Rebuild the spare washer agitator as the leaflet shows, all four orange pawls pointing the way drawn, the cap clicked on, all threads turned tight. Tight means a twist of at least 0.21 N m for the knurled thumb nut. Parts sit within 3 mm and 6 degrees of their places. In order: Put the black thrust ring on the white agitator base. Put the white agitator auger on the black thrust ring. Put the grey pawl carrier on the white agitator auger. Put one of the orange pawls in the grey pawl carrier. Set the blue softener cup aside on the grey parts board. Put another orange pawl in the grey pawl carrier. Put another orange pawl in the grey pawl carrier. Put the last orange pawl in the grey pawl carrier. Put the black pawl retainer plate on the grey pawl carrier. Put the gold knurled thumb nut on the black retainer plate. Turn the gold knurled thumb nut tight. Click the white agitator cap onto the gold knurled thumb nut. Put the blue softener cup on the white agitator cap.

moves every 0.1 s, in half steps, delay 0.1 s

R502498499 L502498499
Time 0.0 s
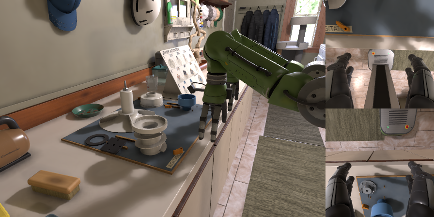C521 R573574463500600500453500412126t518426647i518574647m482574647r482426647e631539420 L542575403500600500547500588126t518574647i518426647m482426647r482574647e582531341

R502494499 L502494499
R501480497e500482500 L501480497e500482500
R501462497e500466500 L501464497e500466500
R501452497e500454500 L502452499e500456500
R502452499e500454500 L502452499e500454500
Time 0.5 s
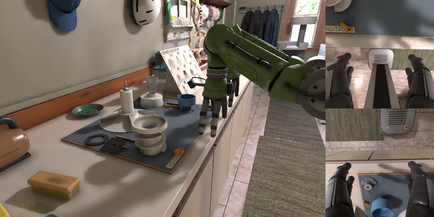C521 R573567463500600500453500412126t518426647i518574647m482574647r482426647e631533421 L542568403500600500547500588126t518574647i518426647m482426647r482574647e582525341

R502460499e500460500 L501460497e500458500
R502476499e500474500 L501476497e502472499
hold
hold
hold
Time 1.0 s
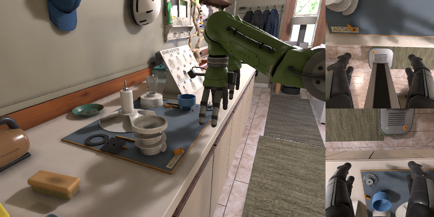C521 R573562463500600500453500412126t518426647i518574647m482574647r482426647e631527421 L542562403500600500547500588126t518574647i518426647m482426647r482574647e582518341

hold
R492494502 L496494502
R481490510 L491490505
R465486519e466482522 L481486510
R452482525 L472482515
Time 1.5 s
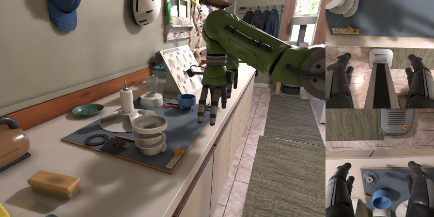C521 R568561465500600500453500412126t518426647i518574647m482574647r482426647e627525423 L540561404500600500547500588126t518574647i518426647m482426647r482574647e581517343

R438476532 L465478519
R435474536501496502500 L461476516501498502500
R458462528504478507500 L463468494505484506500
R489452517509456513500 L465464468511468512500
R508434511516440518500 L461456443515458515500e510522468
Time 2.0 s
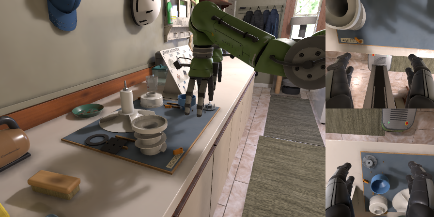C521 R556552474496600502468501405126t518426647i518574647m482574647r482426647e617519430 L529554405496600503536498593126t518574647i518426647m482426647r482574647e578514345

R512420514523432522500 L453446428516452517500e508522469
R508412520527426522500e520476492 L444442423515446515500
R505410527532422517500e516478496 L439440426515444512500
R503414528533422512500e508486503 L436442430517442511500
R502422526536424508500 L436444430519440510500
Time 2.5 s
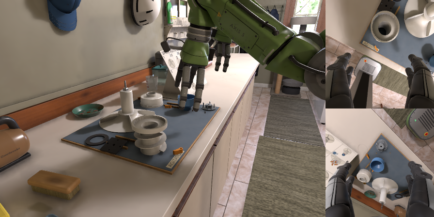C521 R557530480472595516534525409126t518426647i518574647m482574647r482426647e622515429 L514538386479597513489484598126t518574647i518426647m482426647r482574647e579517338

R502430521538428507500 L437440427521440509500
R506440515536432504500 L440440425524440508500
R507456510531440499500 L442442424524442508500
R505470506523452497500 L443442426526446507500
R502484504512472496500 L448448435525450505500
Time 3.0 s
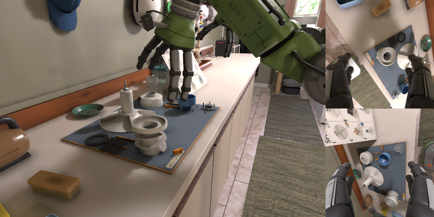C521 R557515484459588522575547454126t518426647i518574647m482574647r482426647e624511429 L497522367464591520443462573126t518574647i518426647m482426647r482574647e573517336

L454458447524454503500
R501498502 L467470463520460499500
L480478474517466493500
R504498498 L493488486509480495500
L499494494
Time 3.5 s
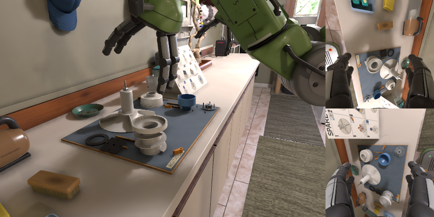C521 R557515485459588522578547458126t518426647i518574647m482574647r482426647e623511430 L488515358459588522422453542126t518574647i518426647m482426647r482574647e566516334

L503496496
L504498498500500500500
L502500499
hold
hold
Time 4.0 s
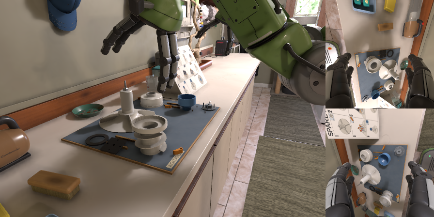C521 R557515485459588522577547458126t518426647i518574647m482574647r482426647e623511430 L488515357459588522422453542126t518574647i518426647m482426647r482574647e566516334

L502498499 B504495500
B511486500
B519475500
B525466500
B531458500
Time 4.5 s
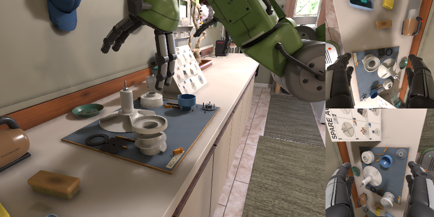C521 R556514495458588523577547458126t518426647i518574647m482574647r482426647e621511442 L487515367459588523422453542126t518574647i518426647m482426647r482574647e564515346

B535453499
B537450499
B538449500
B537450500
B535453500
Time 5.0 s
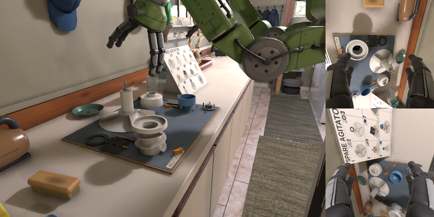C521 R550515530459588522577547457126t518426647i518574647m482574647r482426647e617511475 L481515403459588522422453542126t518574647i518426647m482426647r482574647e559515379

B531459500
B525467500
B518475499
B511485500
hold
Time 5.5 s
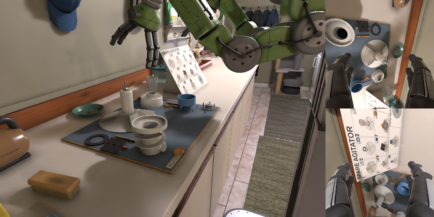C521 R548515551459588522577547457126t518426647i518574647m482574647r482426647e614511494 L478515424459589522422454543126t518574647i518426647m482426647r482574647e556515399

hold
hold
hold
hold
R500504509500500500500
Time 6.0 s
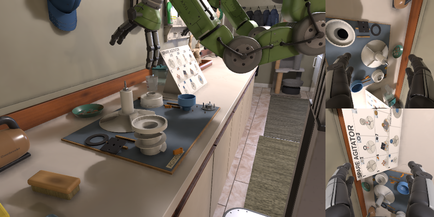C521 R548514548459588522577547458126t518426647i518574647m482574647r482426647e614511495 L478515421459588522422453542126t518574647i518426647m482426647r482574647e556515399

hold
hold
R504496495
hold
E500503
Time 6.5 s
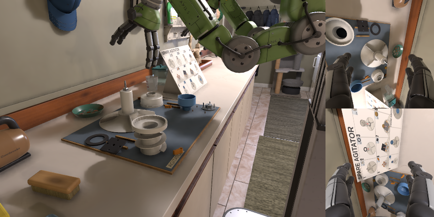C521 R548515550459588522577547458126t518426647i518574647m482574647r482426647e614511495 L478515422459588522422453542126t518574647i518426647m482426647r482574647e556515399

E498514
E497526
E497528
R502500499
hold
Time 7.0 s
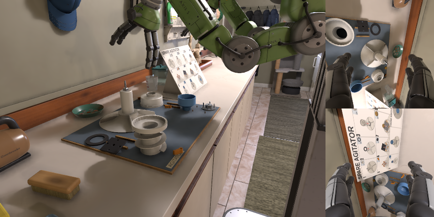C521 R548515550459588522577547458126t518426647i518574647m482574647r482426647e614511495 L478515423459588522422453542126t518574647i518426647m482426647r482574647e556515399

hold
hold
hold
hold
hold
L487516498506482490500t500495500i500505500m500505500r500495500
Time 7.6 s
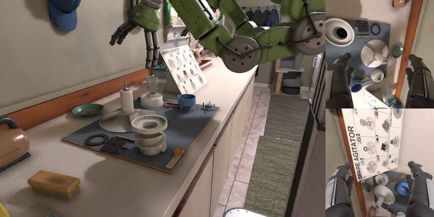C521 R548515549459588522577547458126t518426647i518574647m482574647r482426647e614511495 L478515422459588522422453542126t518574647i518426647m482426647r482574647e556515399

L472536495512462480500t500489500i500511500m500511500r500489500e477498503
L455556492514448476500t500488500i500512500m500512500r500488500e471498505
L445568491514440475500t500490500i500511500m500511500r500489500e466498505
L440576489513432473500t500493500i500511500m500511500r500489500e454506507
L437578489513428473500t500495500i500511500m500511500r500489500e447508506
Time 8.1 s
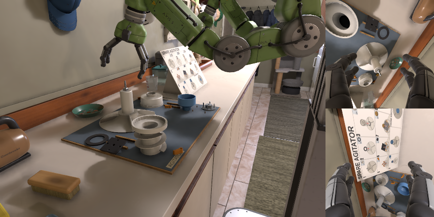C521 R548515549458588522577547458126t518426647i518574647m482574647r482426647e614511494 L466530420471594516404472494101t518559647i518442647m482442647r482558647e547515400

Re498500501 L438580490511424474500t500495500i500511500m500511500r500489500e439514508
L438578490509422475500t500494500i500504500m500504500r500496500
L440580489506422477500t500493500i500504500m500504500r500496500
L441580488502422478500t500497500i500501500m500501500r500499500
L442580490498424480500t500494500i500516499m500516499r500484499
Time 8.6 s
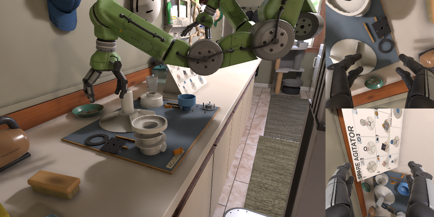C521 R547515549459588522577547458126t518426647i518574647m482574647r482426647e614511494 L449553418488599507428496430083t518550647i518452647m482452647r482548647e529517402

L448578492498428483500t500501500i500502500m500502500r500498500
L458570493497436486500t500499500i500501500m500501500r500499500
L470560496497444490500t500498500i500494500m500494500r500506500
L486544496497462495500
L499530498497480499500
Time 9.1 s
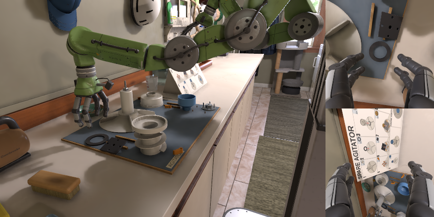C521 R547515549459588522577547458126t518426647i518574647m482574647r482426647e614511494 L439571416501600501474501403077t518547647i518455647m482455647r482545647e516514404

L503516501498492501500
L503506501
L502500499
hold
hold
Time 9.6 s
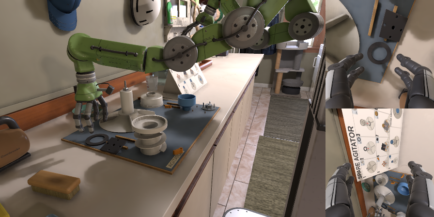C521 R548515549459588522577547458126t518426647i518574647m482574647r482426647e614511494 L439573416500600500477500403077t518546647i518454647m482454647r482546647e516514404

hold
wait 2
L504496500
L507496501
hold
hold
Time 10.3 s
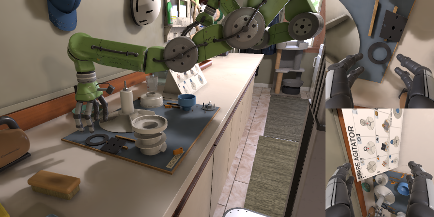C521 R547515549459588522577547458126t518426647i518574647m482574647r482426647e614511494 L440573416500600500477500403077t518546647i518454647m482454647r482546647e516515404

L502498499
hold
L502502499
L504508500
L504518500501498502500
L504528500
L502536499
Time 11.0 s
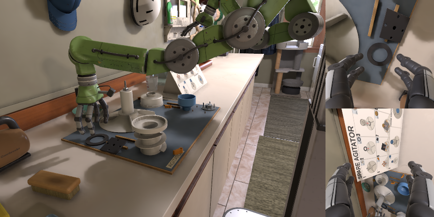C521 R548515549459588522577547458126t518426647i518574647m482574647r482426647e614511494 L440577416500600500478500402077t518546647i518454647m482454647r482546647e517516404

L502540499
L503536501
L503526501
L504516500
L502508499
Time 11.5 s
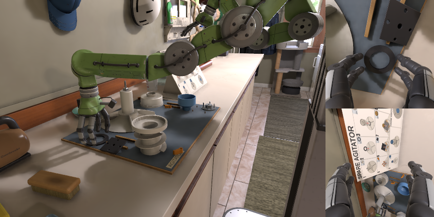C521 R547515549459588522577547458126t518426647i518574647m482574647r482426647e614511494 L440586416500600500478500402077t518546647i518454647m482454647r482546647e516517404

L504504498
hold
L502498499
hold
L503498501
L503500501
L503502501
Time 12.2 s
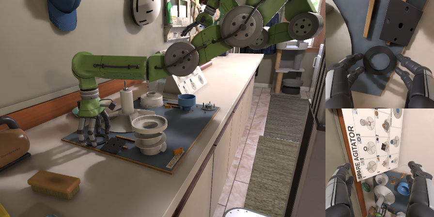C521 R547515549459588522577547458126t518426647i518574647m482574647r482426647e614511494 L440587416500600500478500402077t518546647i518454647m482454647r482546647e516518404

L502504499
L504508498
L504510498
hold
hold
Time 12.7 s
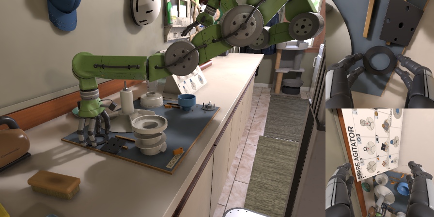C521 R548515549458588522577547458126t518426647i518574647m482574647r482426647e614511494 L440587416499600501478501402077t518546647i518454646m482454646r482546647e516517404

hold
L504508500t500495499i500505500m500505500r500495500
Lt500495500
L504506500i500506500m500505500r500495500
L504506498t500495500m500505500r500499500
Lm500505500
Li500506501m500505501
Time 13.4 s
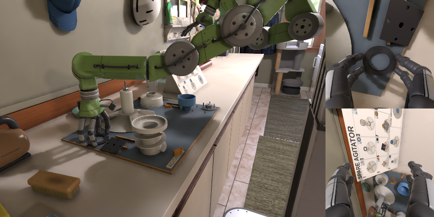C521 R548515549459588522577547458126t518426647i518574647m482574647r482426647e614511494 L440587416500600501478501402071t519542647i518455646m482456646r482545647e516517404

Lt500501500m500505500
Lt500501500m500501500
L504506498i500505500r500499500
hold
Li500501500
Lt500492499i500512499m500512499r500488499
Lt500483498i500524497m500524497r500476497
L504506498t500477496i500534493m500533493r500466493
Lt500483497i500524496m500525496r500472495
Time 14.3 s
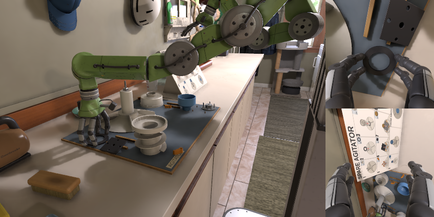C521 R548515549459588522577547458126t518426647i518574647m482574647r482426647e614511494 L440587416499600501478501402062t519540646i518462646m482462646r482542647e516517404

Lt500485497i500521496m500522495r500479496
Li500523495m500523495r500477495
Lt500483497i500524495m500525494r500476495
Lt499482496i500526494m500526493r500475494
L507498501t499481496i500527494m500528493r500473494
L509476504499502498500t499480496i500528493m500529493r500472493
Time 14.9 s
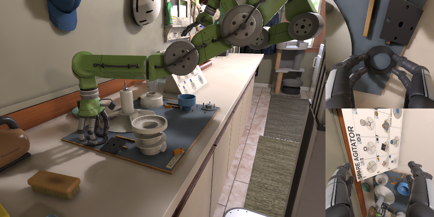C521 R548515549459588522577547458126t518426647i518574647m482574647r482426647e614511494 L440586416500600500478500402057t519536646i518464646m482464646r482537646e516517404

L515450519500506500500
L526432545500510500500
L538422561500512500500
L539412563499514498500
L536408562499514498500
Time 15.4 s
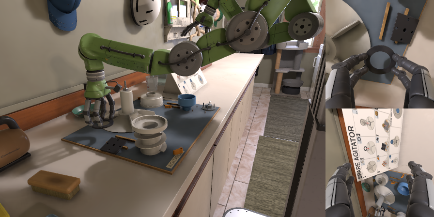C521 R548515549459588522577547458126t518426647i518574647m482574647r482426647e614511494 L446569427499600500469500405057t519536646i518464646m482465647r482537646e521517409

L532408560501516497500
L531410558501516497500
L531410558499516498500
L536414562498516496500
L540420569501516497500
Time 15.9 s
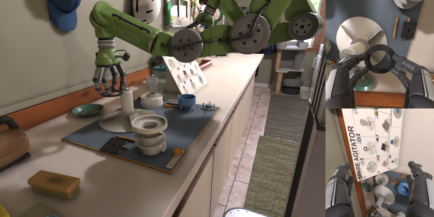C521 R547515549459588522577547458126t518426647i518574647m482574647r482426647e614511494 L454545444500600500456499410058t519536646i518463646m482466647r482536646e523507417

L541442571501516497500
L539476568499514498500
L531502554499512498500
L519518531
L508518511502504499500
